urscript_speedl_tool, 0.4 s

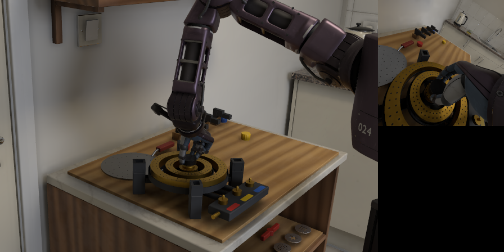R 25 507 1164, -18 97 14, 61 -1 79, 35, tips 12 14 104, 20 62 105, 6 62 105, -9 36 47, -18 35 42. Base. Camera 613, 2 34 94, 100 -5 0

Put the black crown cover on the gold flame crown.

speedl(in_tool([-0.007, 0.001, 0.030, 0.00, -0.04, -0.01]), a=5)
rq_move(191)
set_thumb([-0.003, -0.028, 0.007])
set_index([0.003, 0.016, 0.004])
set_middle([0.000, 0.015, 0.005])
set_ring([0.000, 0.000, 0.000])
set_little([0.000, 0.000, 0.000])
set_base([0.000, 0.000, 0.000])
